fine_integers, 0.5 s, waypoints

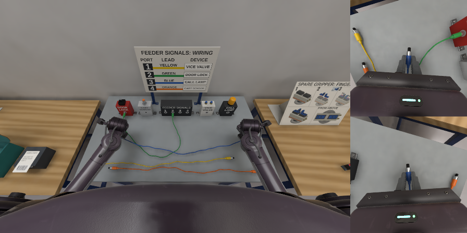R 424 -406 75, 16 -40 -91, -93 -36 0, 13. L 435 325 77, 19 37 -91, 91 -41 2, 14. Base. Head 0 55. Camera 124 0 724, 57 0 -82, 0 -100 0
42388,-40594,7522,23531,-16055,5253,1333,43498,32467,7736,-24062,-15740,-5491,1366,0,0,0,0,9612

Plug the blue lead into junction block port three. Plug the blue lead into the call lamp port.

49771,-39175,8624,27652,-9746,6237,0,50799,18662,8560,-28897,-9185,-6891,0,-5,-4,-1,-29,9608
